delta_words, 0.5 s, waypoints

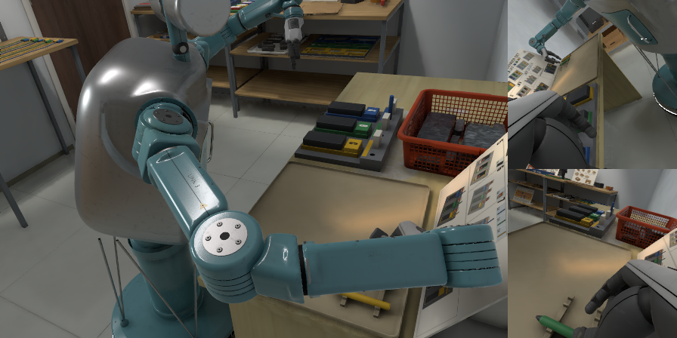R 170 513 469, -42 88 23, 46 -1 89, 11, tips 15 28 124, 15 66 126, 6 43 74. L 93 403 1272, 1 100 0, -2 0 100, 29, tips 15 -16 124, 15 -77 126, 6 -43 74. Base. Camera 1317, -5 54 84, 100 9 0

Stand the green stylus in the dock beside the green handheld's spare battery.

R left 1 down 6 near 5 tipnear 1 open 1t500500500i500500500m500500500 L right 0 tipaway 0 open 1t500500500i500501500m500500499 B500500500
